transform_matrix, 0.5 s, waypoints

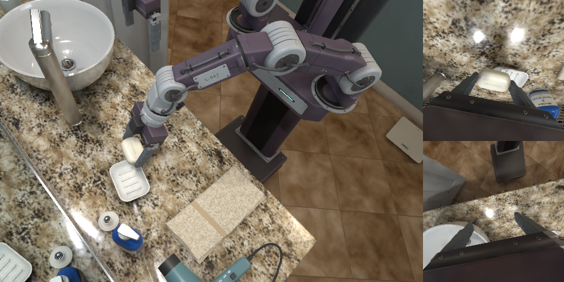R 412 -298 234, 0 0 -100, 0 100 0, 110. L 614 -77 85, 39 -11 -92, 26 96 0, 82. Camera 796 268 847, -43 -26 -87, -72 67 16
right matrix: -1.000 0.000 -0.002 0.412 0.000 1.000 0.001 -0.298 0.002 0.001 -1.000 0.234; gripper: 0.110
left matrix: -0.883 0.263 0.388 0.614 0.240 0.965 -0.108 -0.077 -0.403 -0.003 -0.915 0.085; gripper: 0.082

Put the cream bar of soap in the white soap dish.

right matrix: -1.000 0.000 -0.001 0.412 0.000 1.000 -0.001 -0.298 0.001 -0.001 -1.000 0.234
left matrix: -0.878 0.245 0.411 0.662 0.222 0.970 -0.103 -0.034 -0.424 0.001 -0.906 0.060; gripper: 0.071
